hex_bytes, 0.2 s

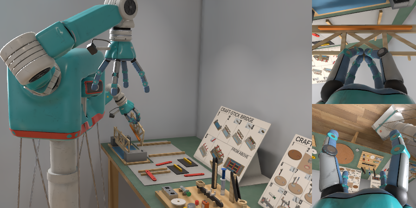R -94 153 1067, 0 100 0, 13 0 99, 126, tips 0 -73 123, 72 0 123, 0 72 123, -72 0 123. L -93 467 2037, 56 79 24, -74 34 58, 6, tips 0 11 122, 11 0 123, 0 -9 120, -9 0 120. Base. Camera 633, 0 18 98, 100 -2 0

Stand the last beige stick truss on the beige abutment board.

8008008008008008000008008008008008008008008008008008008008A885681F8277D0721FEE80083382C8448008417FA7BA8527B9800852800800800
